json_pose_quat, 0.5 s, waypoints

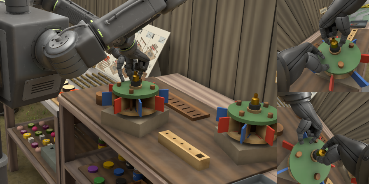R 459 -39 186, -1 -1 -100, 100 4 -1, 13, tips 14 22 104, 13 58 106, 5 38 53, -8 36 47, -18 35 43. L 475 20 158, -28 -32 -91, -74 67 -1, 11, tips 13 -23 104, 12 -56 105, 5 -37 62, -8 -34 55, -18 -33 50. Base. Camera -556 -1138 705, 64 68 -36, 74 -68 3
{"right": {"position": [0.459, -0.039, 0.186], "rotation": [0.002, -0.692, -0.722, 0.006], "gripper": 0.013, "thumb": [0.014, 0.022, 0.104], "index": [0.013, 0.058, 0.106], "middle": [0.005, 0.038, 0.053], "ring": [-0.008, 0.036, 0.047], "little": [-0.018, 0.035, 0.043]}, "left": {"position": [0.475, 0.020, 0.158], "rotation": [0.195, 0.397, -0.892, 0.091], "gripper": 0.011, "thumb": [0.013, -0.023, 0.104], "index": [0.012, -0.056, 0.105], "middle": [0.005, -0.037, 0.062], "ring": [-0.008, -0.034, 0.055], "little": [-0.018, -0.033, 0.050]}, "base": [0.000, 0.000, 0.000]}

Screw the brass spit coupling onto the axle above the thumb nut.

{"right": {"position": [0.459, -0.040, 0.187], "rotation": [0.002, -0.247, -0.969, 0.004], "gripper": 0.016, "thumb": [0.013, 0.019, 0.104], "index": [0.013, 0.060, 0.106], "middle": [0.005, 0.037, 0.061], "ring": [-0.008, 0.035, 0.053], "little": [-0.017, 0.033, 0.049]}, "left": {"position": [0.475, 0.019, 0.155], "rotation": [0.196, 0.398, -0.892, 0.086], "gripper": 0.013, "thumb": [0.013, -0.022, 0.105], "index": [0.012, -0.056, 0.106], "middle": [0.006, -0.037, 0.062], "little": [-0.017, -0.032, 0.050]}}
